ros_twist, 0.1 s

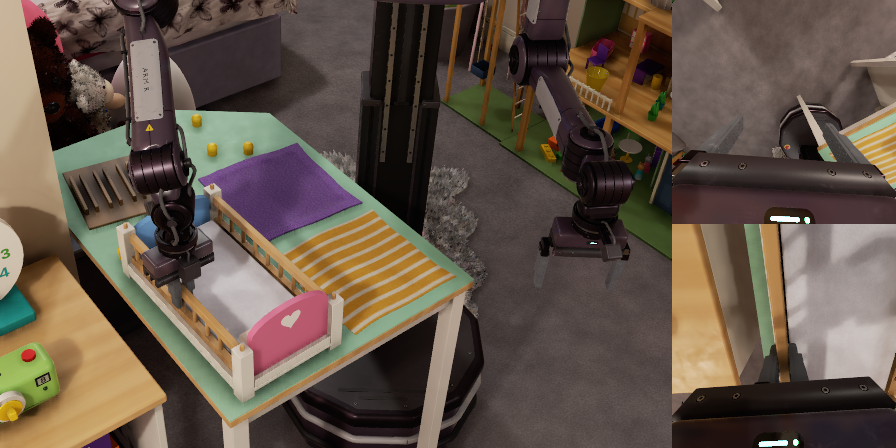R 431 -397 821, 0 0 -100, -64 77 -1, 12. L 449 264 909, 0 -1 -100, 0 -100 1, 110. Base. Camera 1531 -169 1964, -75 2 -66, 0 100 4

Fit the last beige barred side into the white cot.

right_twist: {linear: {x: 0.002, y: -0.001, z: 0.009}, angular: {x: 0.00, y: 0.00, z: 0.00}}
right_gripper: {position: 0.031}
left_twist: {linear: {x: 0.004, y: -0.002, z: -0.001}, angular: {x: 0.00, y: 0.00, z: 0.00}}
left_gripper: {position: 0.110}
cmd_vel: {linear: {x: 0.000, y: 0.000}, angular: {z: 0.00}}
